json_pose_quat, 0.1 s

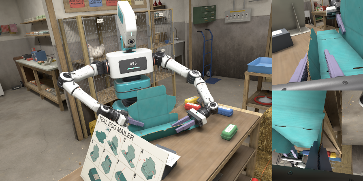R 440 -63 56, -2 84 -54, -100 -2 0, 2. L 574 102 56, 2 -96 -27, -100 -2 1, 40. Base. Camera 1477 -338 671, -91 23 -34, 28 95 -10
{"right": {"position": [0.440, -0.063, 0.056], "rotation": [0.335, -0.627, 0.613, 0.344], "gripper": 0.002}, "left": {"position": [0.574, 0.102, 0.056], "rotation": [0.425, 0.571, -0.554, 0.432], "gripper": 0.040}, "base": [0.000, 0.000, 0.000]}

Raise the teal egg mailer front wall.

{"right": {"position": [0.439, -0.064, 0.053], "rotation": [0.333, -0.627, 0.616, 0.342], "gripper": 0.000}, "left": {"position": [0.560, 0.098, 0.070], "rotation": [0.413, 0.579, -0.563, 0.420]}}
